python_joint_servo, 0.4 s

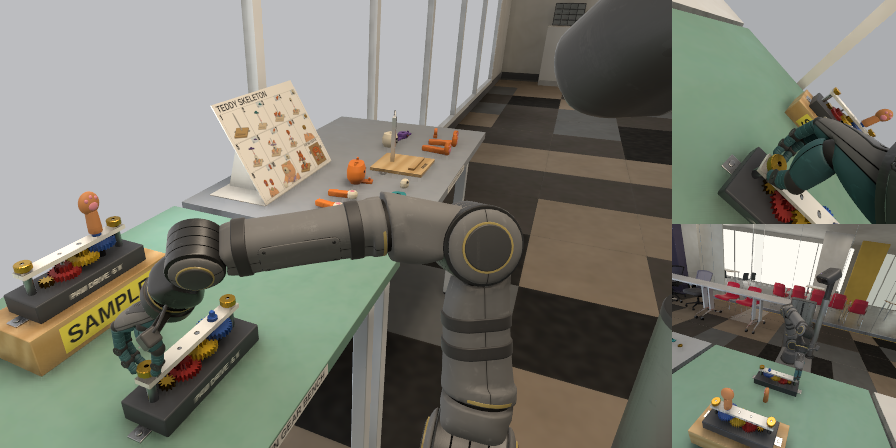R joints 86 21 113 106 -42 53 40, 474 86 95, -1 1 -100, 100 -1 -1, 18, tips 11 23 104, 19 53 105, 5 54 105. Torso joints 316. Base. Camera 39 429 548, 37 -82 -44, -91 -41 0
arm.servo_j([1.502, 0.374, 1.979, 1.842, -0.732, 0.932, 0.703])
arm.gripper.move(0.018)
arm.move_thumb(0.011, 0.023, 0.104)
arm.move_index(0.019, 0.053, 0.105)
arm.move_middle(0.005, 0.054, 0.105)
torso.move(0.316)
base.move(0.000, 0.000, 0.000)

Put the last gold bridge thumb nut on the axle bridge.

arm.servo_j([1.499, 0.374, 1.976, 1.840, -0.730, 0.933, 0.701])
arm.gripper.move(0.026)
arm.move_thumb(0.011, 0.018, 0.104)
arm.move_index(0.020, 0.056, 0.105)
arm.move_middle(0.005, 0.058, 0.105)
